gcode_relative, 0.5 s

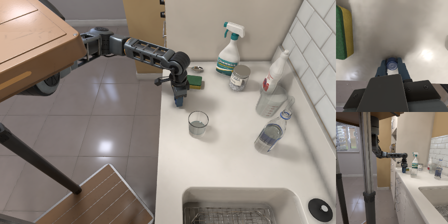R 742 -119 323, 0 0 -100, -51 -86 0, 31. Camera 302 -538 1051, 40 45 -80, 72 -69 -3

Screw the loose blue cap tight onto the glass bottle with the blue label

G91 G1 X1.6 Y-2.3 Z13.7 A0.0 B0.1 C0.8 S0.0
